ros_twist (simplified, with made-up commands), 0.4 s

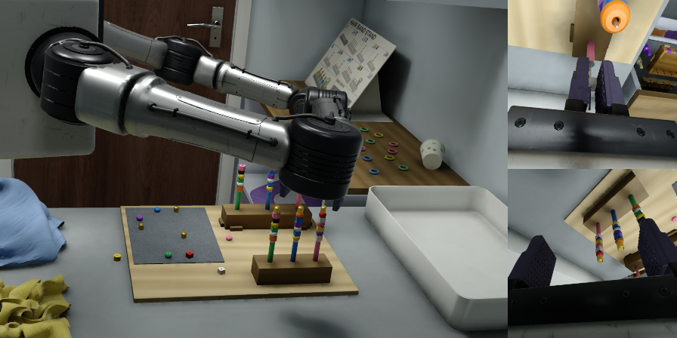R 491 -199 246, 0 0 -100, -70 71 0, 94. L 628 103 145, 0 0 -100, 18 98 0, 12. Base. Camera -179 -1295 831, 41 82 -39, 91 -40 11

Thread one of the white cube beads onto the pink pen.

right_twist: {linear: {x: 0.000, y: 0.000, z: 0.000}, angular: {x: 0.00, y: 0.00, z: 0.00}}
right_gripper: {position: 0.094}
left_twist: {linear: {x: -0.001, y: -0.001, z: -0.034}, angular: {x: 0.00, y: 0.00, z: 0.00}}
left_gripper: {position: 0.008}
cmd_vel: {linear: {x: 0.000, y: 0.000}, angular: {z: 0.000}}
